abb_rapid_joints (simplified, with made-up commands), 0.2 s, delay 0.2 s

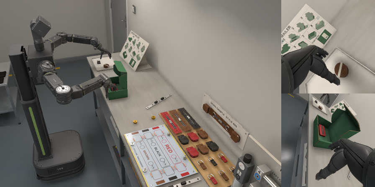R joints 69 78 -72 107 103 -55 -30, 478 -304 949, 0 0 -100, 60 80 0, 81, tips 13 -10 103, 18 89 104, 4 90 105, -11 90 102, -24 88 86. L joints 82 66 -90 86 79 -47 14, 597 371 924, 0 0 -100, -98 19 0, 80, tips 13 7 104, 17 -86 105, 4 -86 105, -10 -87 102, -23 -85 87. Torso joints 701. Base. Camera 188 -1796 1947, 28 78 -55, 94 -33 1
T_ROB_R: MoveAbsJ [68.7,77.9,-71.8,107.3,102.6,-55.4,-29.9], v10, fine, tool0;
T_ROB_R: g_MoveTo 80.6;
T_ROB_R: Set_thumb [12.9,-10.1,103.1];
T_ROB_R: Set_index [17.5,89.1,104.1];
T_ROB_R: Set_middle [3.6,89.7,105.1];
T_ROB_R: Set_ring [-10.8,90.1,102.1];
T_ROB_R: Set_little [-23.6,87.9,85.6];
T_ROB_L: MoveAbsJ [82.1,65.5,-89.7,86.2,79.0,-46.8,13.5], v10, fine, tool0;
T_ROB_L: g_MoveTo 80.1;
T_ROB_L: Set_thumb [12.6,7.1,104.3];
T_ROB_L: Set_index [17.4,-85.8,105.2];
T_ROB_L: Set_middle [3.6,-85.6,105.3];
T_ROB_L: Set_ring [-10.3,-86.5,102.2];
T_ROB_L: Set_little [-23.2,-85.4,87.2];
Set_torso [700.6];
Set_base [0.0,0.0,0.0];

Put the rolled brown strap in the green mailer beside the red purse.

T_ROB_R: MoveAbsJ [68.7,77.8,-71.8,107.3,102.5,-55.4,-29.8], v10, fine, tool0;
T_ROB_R: Set_thumb [12.8,-9.9,103.0];
T_ROB_R: Set_middle [2.9,90.5,105.2];
T_ROB_R: Set_ring [-10.8,90.2,102.0];
T_ROB_R: Set_little [-23.5,87.1,85.8];
T_ROB_L: MoveAbsJ [79.0,64.3,-90.5,84.4,77.8,-43.0,13.8], v80, fine, tool0;
T_ROB_L: g_MoveTo 79.8;
T_ROB_L: Set_thumb [12.7,6.4,104.5];
T_ROB_L: Set_index [17.4,-85.7,105.3];
T_ROB_L: Set_middle [3.7,-85.2,105.3];
T_ROB_L: Set_ring [-10.2,-86.7,102.2];
T_ROB_L: Set_little [-23.2,-85.0,87.8];
